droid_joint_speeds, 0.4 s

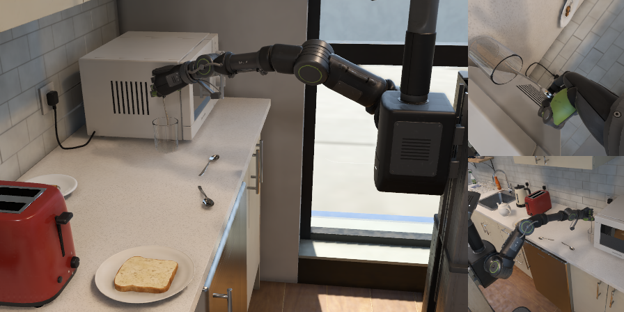R joints 125 -10 -31 54 -141 11 83, 752 -287 195, 53 -79 -32, 77 60 -22, 2, tips 19 36 97, 22 57 96, 7 51 63, -12 47 56, -25 45 52. Torso joints 749. Camera 236 1319 683, 16 -91 -39, -98 -17 -1

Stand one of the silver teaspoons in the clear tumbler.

[-0.40, 0.08, -0.21, -0.42, 0.05, 0.27, 0.17, 1.00, 0.000, 0.000, 0.000, 0.000, 0.000, 0.000, 0.000, 0.000, 0.000, 0.000, 0.000, 0.000, 0.000, 0.000, 0.000, 0.000]
